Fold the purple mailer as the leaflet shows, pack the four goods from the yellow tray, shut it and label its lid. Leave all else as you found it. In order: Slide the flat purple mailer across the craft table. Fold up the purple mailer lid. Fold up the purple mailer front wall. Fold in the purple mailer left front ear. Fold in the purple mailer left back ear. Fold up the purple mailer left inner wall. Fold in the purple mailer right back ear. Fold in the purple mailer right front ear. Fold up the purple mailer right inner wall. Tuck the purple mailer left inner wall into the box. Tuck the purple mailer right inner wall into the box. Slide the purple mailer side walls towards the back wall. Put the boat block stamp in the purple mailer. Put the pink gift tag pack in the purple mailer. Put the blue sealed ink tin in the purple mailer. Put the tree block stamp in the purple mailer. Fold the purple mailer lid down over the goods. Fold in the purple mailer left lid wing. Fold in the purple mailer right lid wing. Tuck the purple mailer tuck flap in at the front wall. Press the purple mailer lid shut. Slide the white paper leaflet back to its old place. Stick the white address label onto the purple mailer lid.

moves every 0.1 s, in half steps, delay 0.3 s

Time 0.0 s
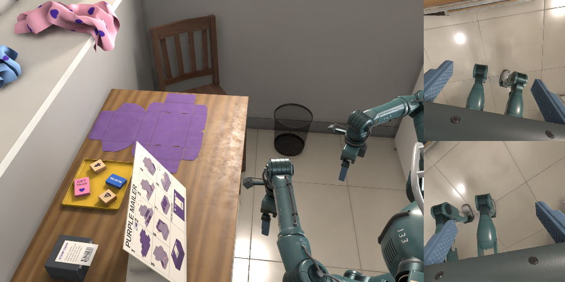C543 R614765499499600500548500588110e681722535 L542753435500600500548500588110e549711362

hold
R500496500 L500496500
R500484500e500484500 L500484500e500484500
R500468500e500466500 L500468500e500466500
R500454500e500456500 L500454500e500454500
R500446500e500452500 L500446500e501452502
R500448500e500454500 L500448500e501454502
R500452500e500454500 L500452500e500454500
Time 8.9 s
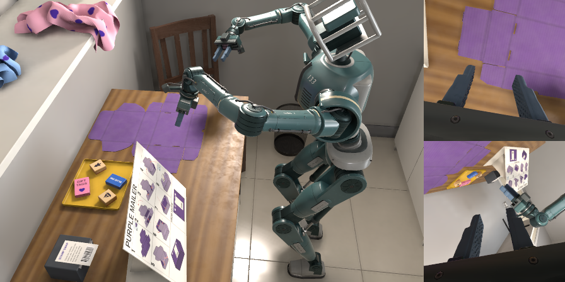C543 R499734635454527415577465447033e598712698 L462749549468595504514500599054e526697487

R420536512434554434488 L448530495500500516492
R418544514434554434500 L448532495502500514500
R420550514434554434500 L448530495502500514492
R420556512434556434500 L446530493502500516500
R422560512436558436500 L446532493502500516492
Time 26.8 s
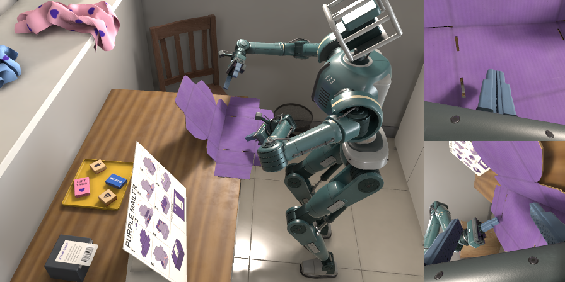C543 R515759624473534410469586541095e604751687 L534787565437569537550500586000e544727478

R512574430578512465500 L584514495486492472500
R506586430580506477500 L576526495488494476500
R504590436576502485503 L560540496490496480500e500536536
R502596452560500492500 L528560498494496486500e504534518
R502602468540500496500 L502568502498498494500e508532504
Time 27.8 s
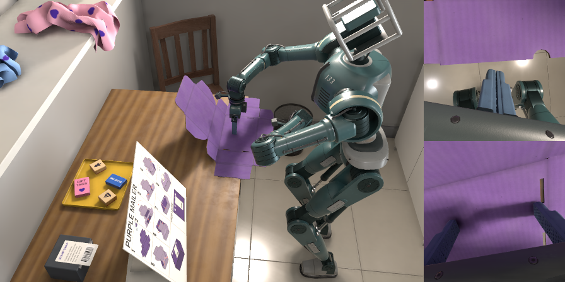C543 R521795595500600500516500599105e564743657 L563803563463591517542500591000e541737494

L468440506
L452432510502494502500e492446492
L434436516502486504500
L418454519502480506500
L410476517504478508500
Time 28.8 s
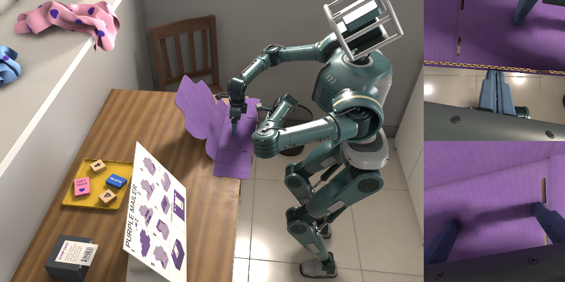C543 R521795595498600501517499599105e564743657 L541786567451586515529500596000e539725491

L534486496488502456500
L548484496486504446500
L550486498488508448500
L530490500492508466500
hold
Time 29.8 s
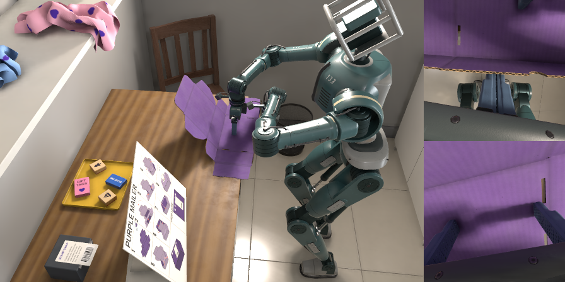C543 R521795595499600501517499599105e564743657 L545784567477597508531500595000e539722490

L494502500
L492504500
L494504500498500500500
hold
L496502500
hold
L516506494514500492500e510502468
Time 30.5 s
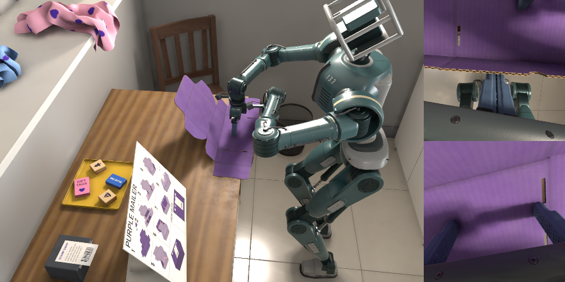C543 R521795595499600501517499599105e564743657 L545784567477597507531500595000e539723490

L552512482536498480500
L558516460550498472500
L524516438550498472500
L489514426546498474500
L479514420546498474500
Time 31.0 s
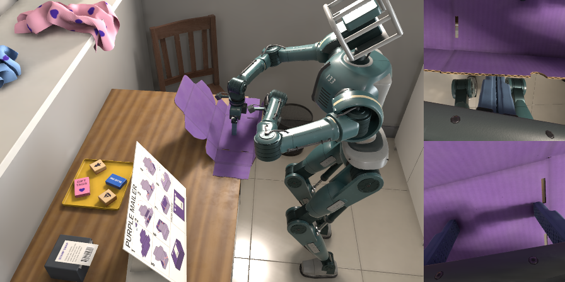C543 R521795595499600501517499599105e564743657 L549785565483597518530488595000e542724482

L477514416546498474500
L475512416546498474500
L458504440536498482500
L430494478518498492500
L420486521502500498500
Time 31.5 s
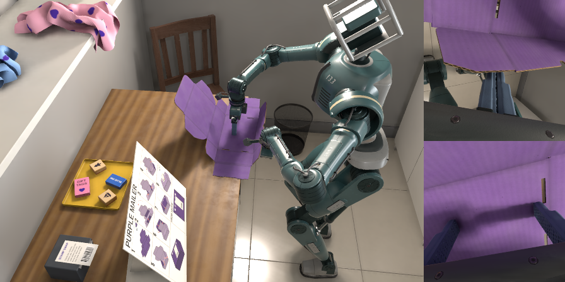C543 R521795595499600501517499599105e564743657 L550788546506582557519443580000e571729445

L428484553494502500500e424504549
L443492574488500500500
L457506584484500502500
L483514584484500502500
L519518574484500502500
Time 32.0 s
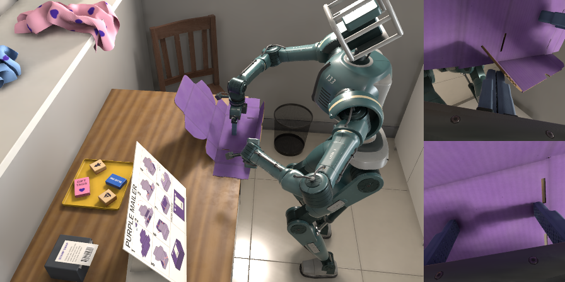C543 R521795595499600501517499599105e564743657 L535786543512572569512430571000e570730446

L532514552488500502500
L520508524
L494488490502498500500
L474464458510500498500
L470438440514500498500e542476450
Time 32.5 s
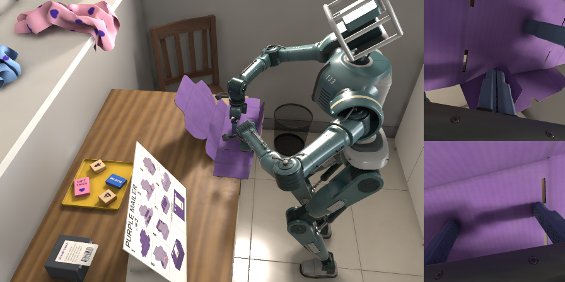C543 R521795595499600501517499599105e564743657 L534789562511581558514441580000e554730461

L482418438512500498500
L476420448508500498500
L446444456506500498500
L416470465506500498500
L400488469506502498500
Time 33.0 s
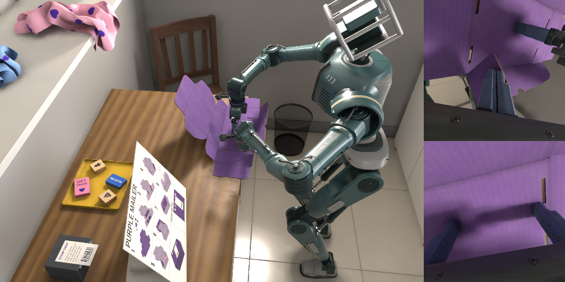C543 R521795595499600501517499599105e564743657 L530777552510576564513435575000e561725453

L396498469
L392504469506500500500e464504538
L396516471
L400534473502498500500
L406552477
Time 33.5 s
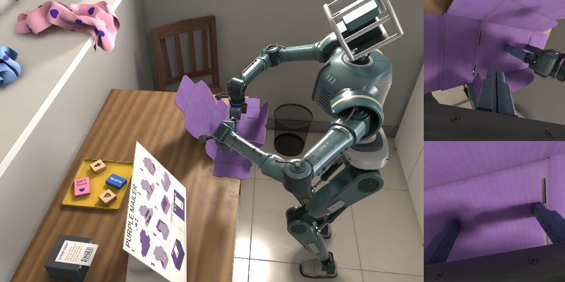C543 R521795595499600501517499599105e564743657 L510768543512573567513431572000e558725455

L410564479
L432566494500500500500
L470566526
L500564552
L512560560
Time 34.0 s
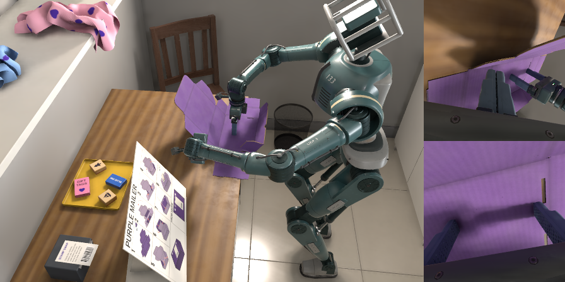C543 R521795595499600501517499599105e564743657 L485777536512571570512429570000e547730472

L510548550e500516514
L504528526
L512504504
L540486492
L564476494498498500500
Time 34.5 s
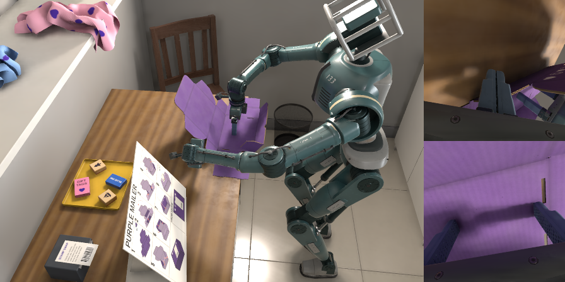C543 R521795595499600501517499599105e564743657 L484791547512571570513429570000e544737481

L568468510498496504500
L562470530496492508500
L554480546494486516500e522468458
L550496558492482522500
L542510564490480524500
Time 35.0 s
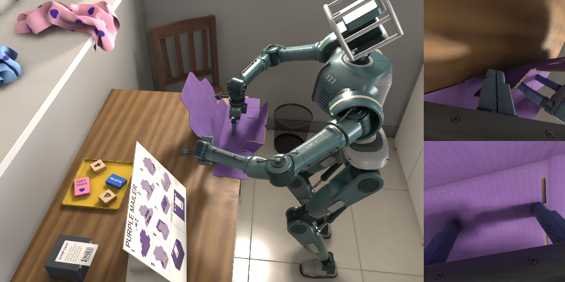C543 R521795595499600501517499599105e564743657 L495787547510572569512430571000e550734468

L526518568490480524500
L505522572492480524500
L490518560496484520500
L488510532498492510500
L490496496500500498500
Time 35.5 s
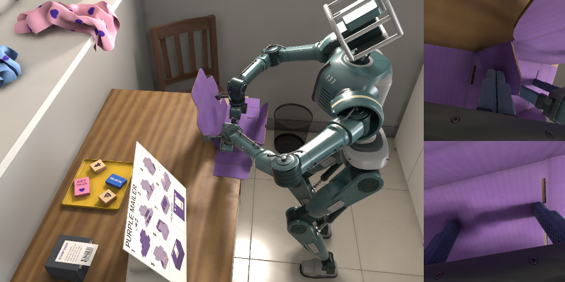C543 R521795595499600501517499599105e564743657 L507786561484576563514439578000e552727464

L486474462504510486500e520508472
L484456440508516478500e532518458
L480434434508516478500
L472412442506514482500
L474422460504510490500
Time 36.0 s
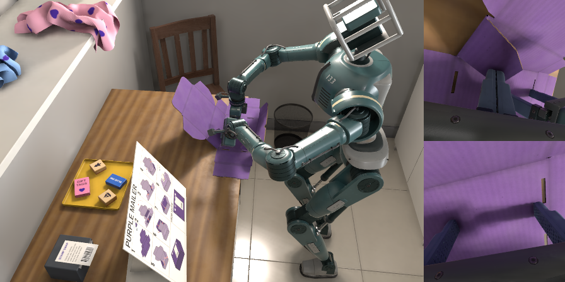C543 R521795595499600501517499599105e564743657 L506786566477576561514440579000e550727467

L486462480
hold
L496504502
hold
hold
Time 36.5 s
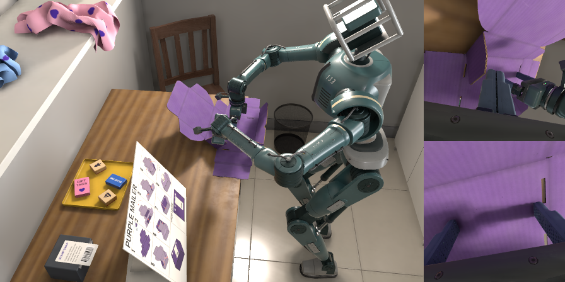C543 R521795595499600501517499599105e564743657 L501769554493574566514435575000e553726461

L522516462498502496500
L545528424496504492500
L557534404496506492500
L557534408496508492500
L559536408496508490500e566494448
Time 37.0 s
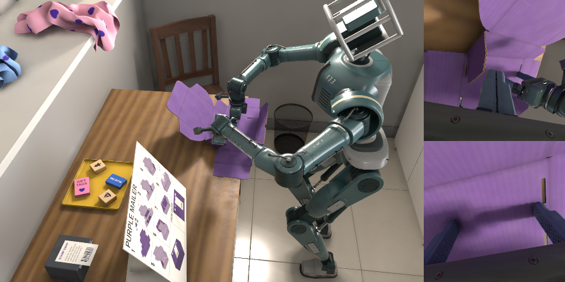C543 R521795595499600501517499599105e564743657 L502770551494575566513435575000e555726459

L559534410496508492500e566490454
L559534408496508492500e568490458
L557538410496508492500
L545556428496506492500
L534578450496504494500
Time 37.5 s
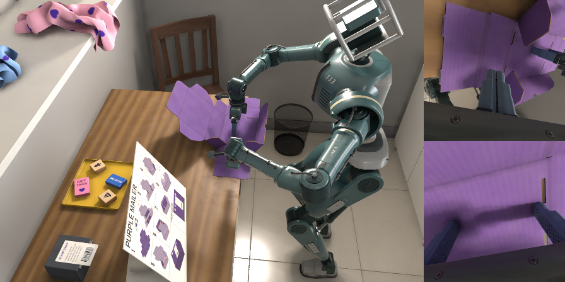C543 R521795595499600501517499599105e564743657 L518778526503577563514437576000e573725444

L518598476
L504604496
L498570506
L498526506
L498500518
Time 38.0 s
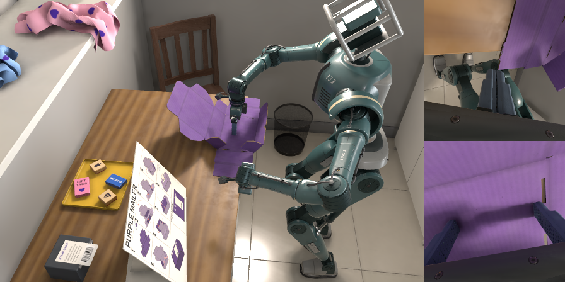C543 R521795595499600501517499599105e564743657 L529794509510579561514438578000e583727438

L498492534
L498474534
L498454524
L496438520
L494428530e494480500
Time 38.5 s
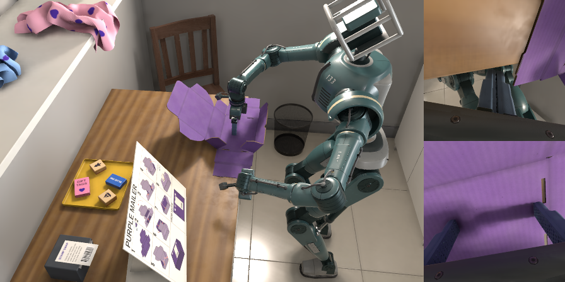C543 R521795595499600501517499599105e564743657 L530802513510579561514439578000e580730440

L492424542e484476504
L490424548e476482510
L482428558
L476434566
L475440574502496504500
